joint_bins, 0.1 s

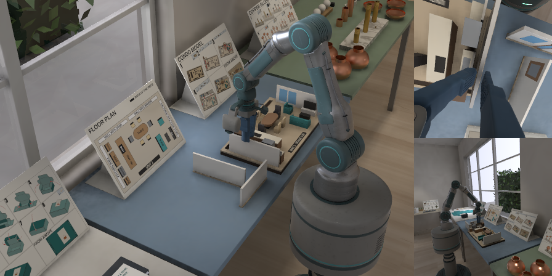R joints 13 19 124 4 42 -15, 430 -84 115, -7 6 -100, 3 100 6, 15. Torso joints 118. Base. Camera -412 1600 1463, 42 -69 -58, -86 -51 -1

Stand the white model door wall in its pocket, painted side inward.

119 118 136 126 128 171 43 128 128 128 128
